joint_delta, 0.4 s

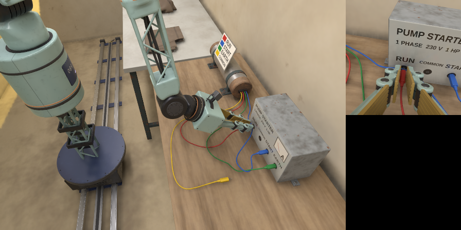R joints 41 65 104 131 48 10, 867 -477 71, 82 2 -57, 3 -100 0, 13. Torso joints 277. Camera 554 -990 740, 5 68 -73, 99 -15 -8

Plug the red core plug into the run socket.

R494503489502495506487
